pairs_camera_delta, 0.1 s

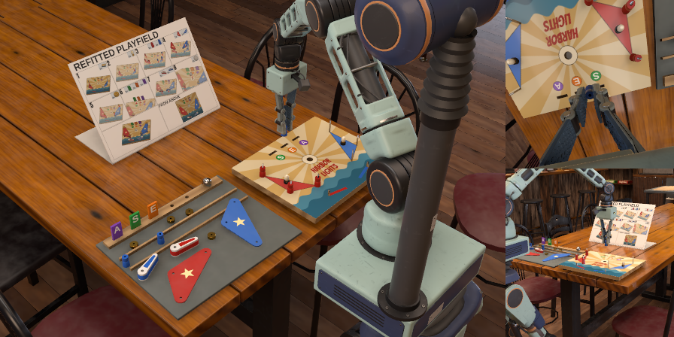R 88 -120 1829, 0 80 61, -70 43 -57, 13. Base. Camera 1154, 0 -79 -61

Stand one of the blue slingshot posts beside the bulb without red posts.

position x=+47 y=-23 z=+30 rotation rx=+0.4 ry=+0.1 rz=-0.1 grip=-13 | base forward=+0 left=+0 turn_left=+0.0
